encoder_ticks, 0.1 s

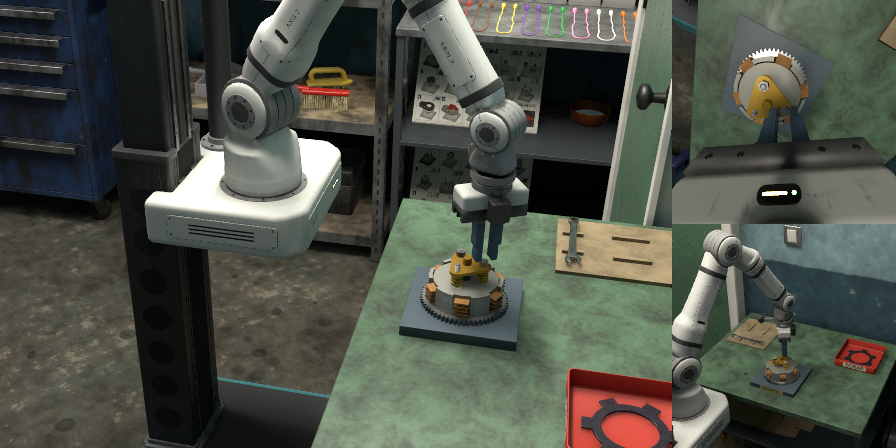R joints 21 26 117 0 37 41, 492 -163 122, 0 0 -100, 88 48 0, 16. Torso joints 509. Base. Camera 555 -1464 890, -20 85 -49, 97 24 1
2283,2349,3379,2048,2467,2511,16,509,0,0,2048

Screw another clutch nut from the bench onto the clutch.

2283,2351,3379,2045,2465,2235,16,509,0,0,2048
